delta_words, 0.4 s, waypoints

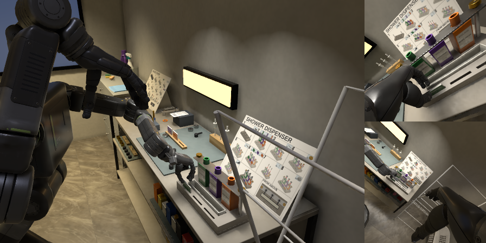R -151 188 558, 0 100 0, 84 0 55, 96, tips 15 -12 123, 21 106 124, 4 106 125, -13 107 122, -28 104 102. L 0 651 972, 7 100 5, -87 9 -49, 18, tips 15 -31 125, 23 -63 126, 6 -63 125, -10 -41 64, -22 -39 59. Base. Camera 736, -1 37 93, 100 2 0

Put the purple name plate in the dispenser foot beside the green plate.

R left 1 away 1 tipaway 0t500500500 L left 68 up 9 away 124 cw 14 tipleft 1 close 1t500500500i500500500m500500500r500501501l500500500 B500500500
